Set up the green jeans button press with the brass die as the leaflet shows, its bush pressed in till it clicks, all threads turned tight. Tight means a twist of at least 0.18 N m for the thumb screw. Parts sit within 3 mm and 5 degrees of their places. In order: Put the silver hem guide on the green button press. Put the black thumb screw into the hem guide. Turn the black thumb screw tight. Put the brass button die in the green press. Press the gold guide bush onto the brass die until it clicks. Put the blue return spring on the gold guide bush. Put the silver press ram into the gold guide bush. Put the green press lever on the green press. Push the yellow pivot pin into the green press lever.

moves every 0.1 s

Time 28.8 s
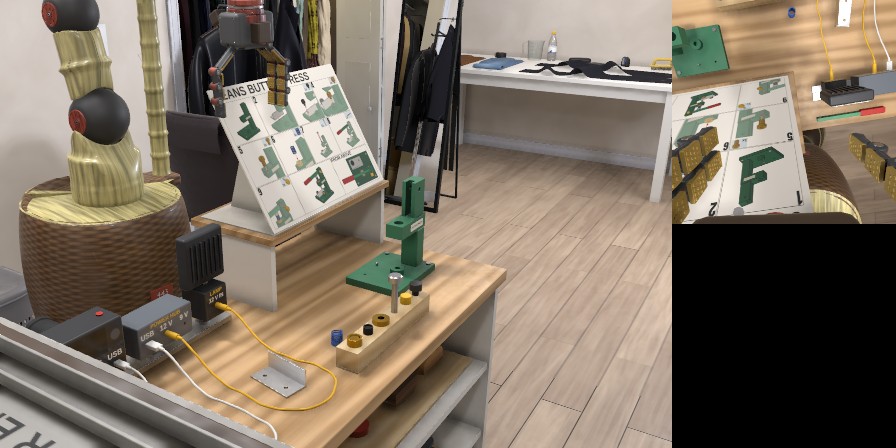C520 R461561575499600500436499423132e374467628

R498498500
R498492500
R498481500
R498470500
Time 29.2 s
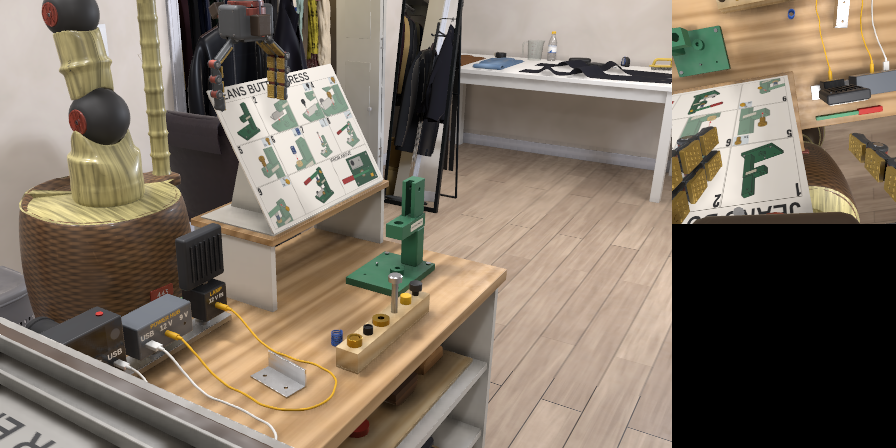C520 R461556575499600500436499423132e374466629

R498463500
R498466500
R499475500
R499486500
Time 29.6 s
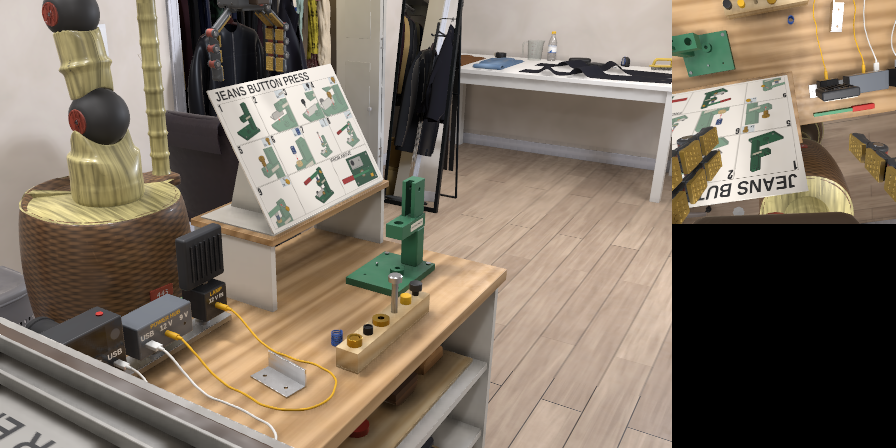C520 R461544575500600500436499423132e372466630

hold
hold
hold
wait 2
R497497499
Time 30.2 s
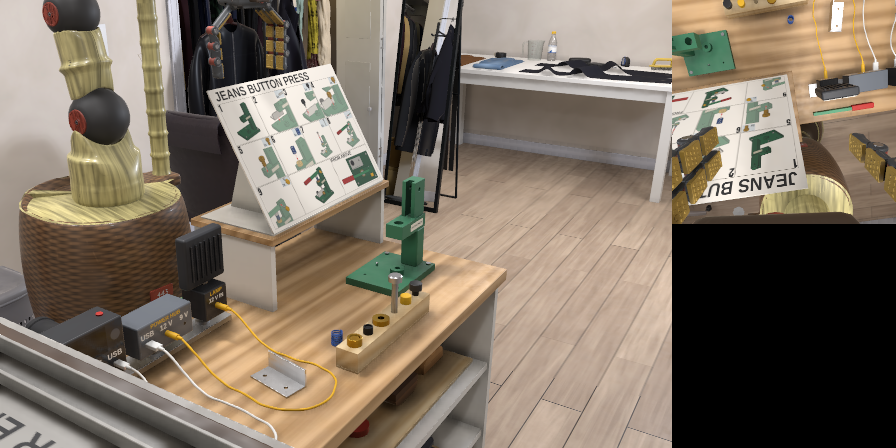C520 R461544575499600500436499423132e372465630

hold
R497497500
hold
hold
hold
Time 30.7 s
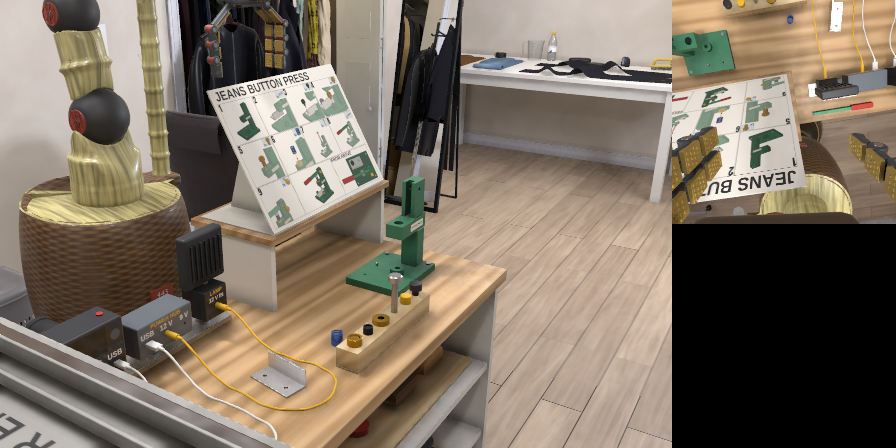C520 R460543575499600500436499423132e372465630

B500500501
B500501505
B500501511
B500502518
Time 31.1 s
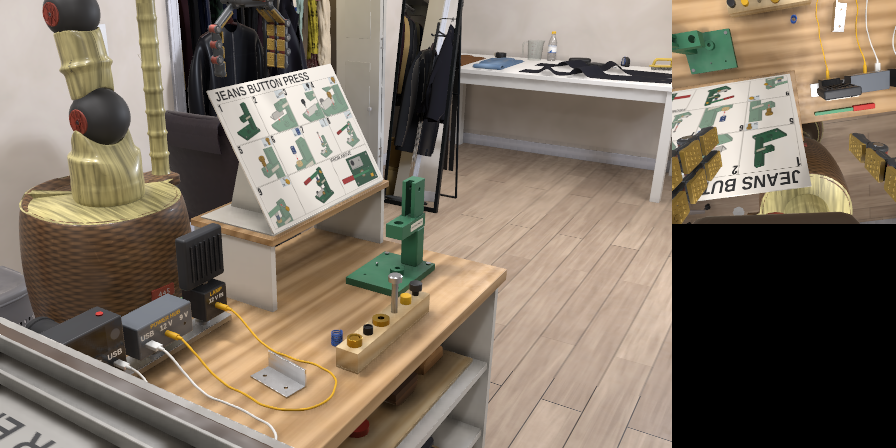C520 R462543577499600500437499422132e372465630

B500502524
B501503531
B501504537
B500505543
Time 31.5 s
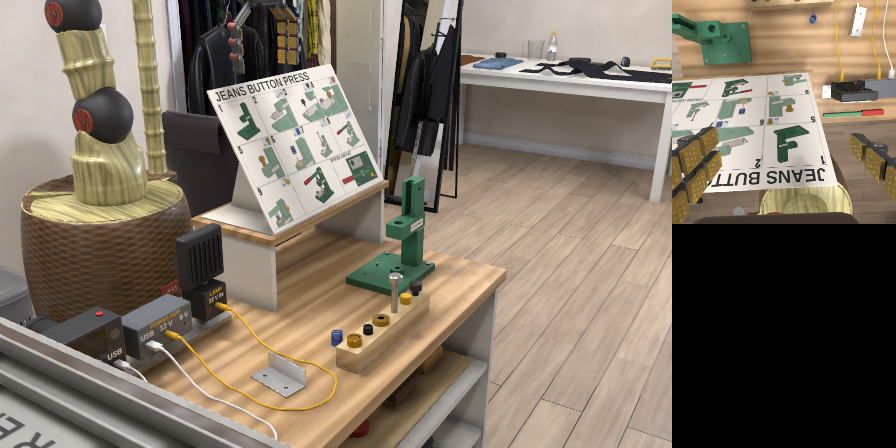C520 R468543587499600500445499416132e373465632

B500505548
B500505553
B501506558
B501507564
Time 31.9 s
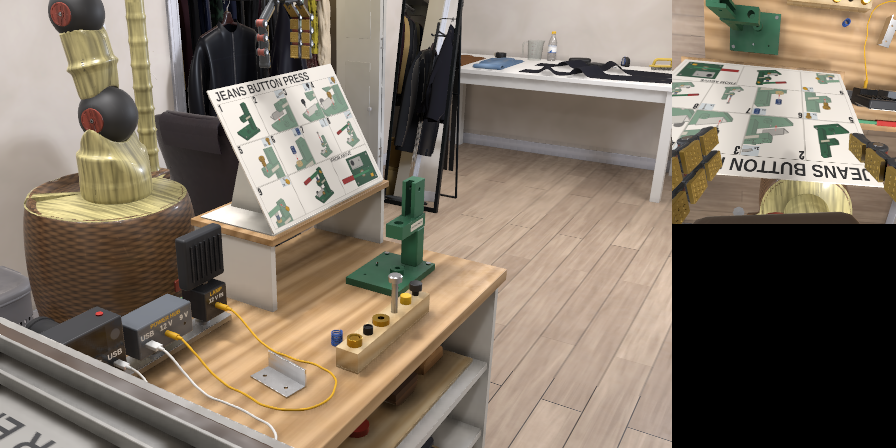C520 R476543607499600499459499409132e375465635

R499499499 B500507568
B500507572
B501507575
B501508578
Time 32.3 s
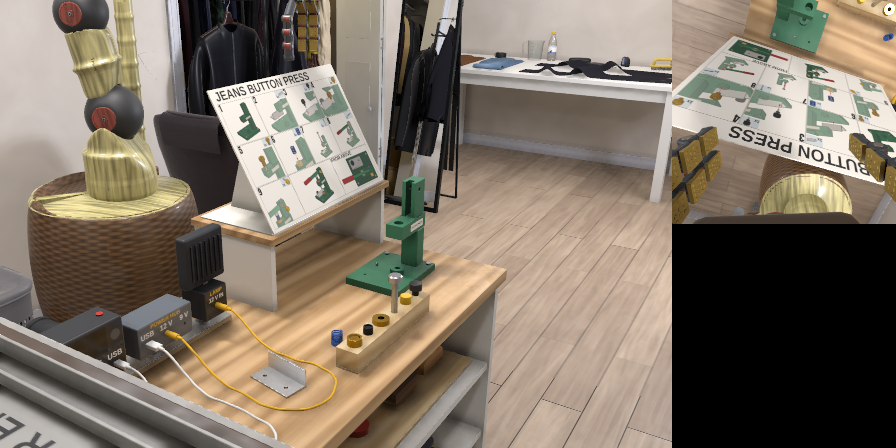C520 R482543634499600499480499402132e377465639

B500509581
B500509584
B500509585
B501509586
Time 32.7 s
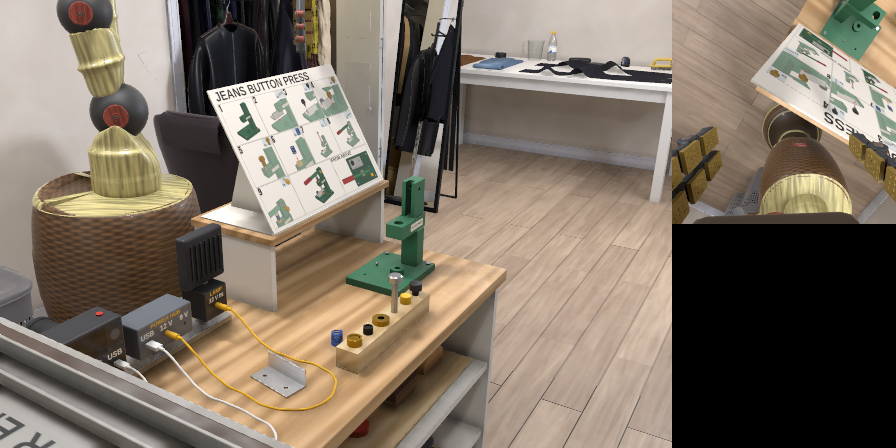C520 R481543666500600499505499400132e378465645

B501509587
B500509588
B500509588
B500509587
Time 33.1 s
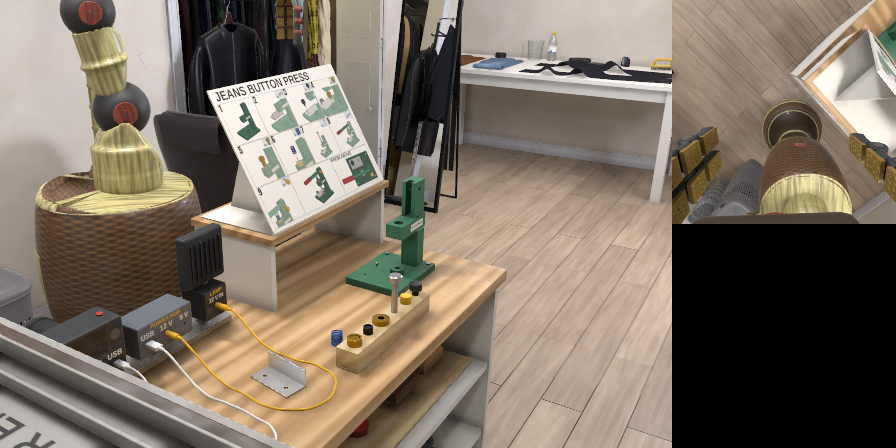C520 R472543697500600499530499405132e378465651

B500508585
B500508584
B501508582
B501508579
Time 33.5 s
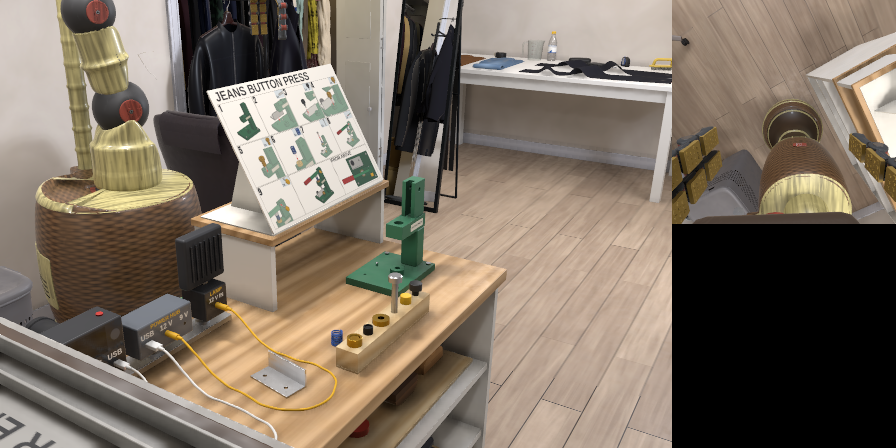C520 R456543724500600499553499415132e376465657

B501508576
B500508573
B500507569
B500507564
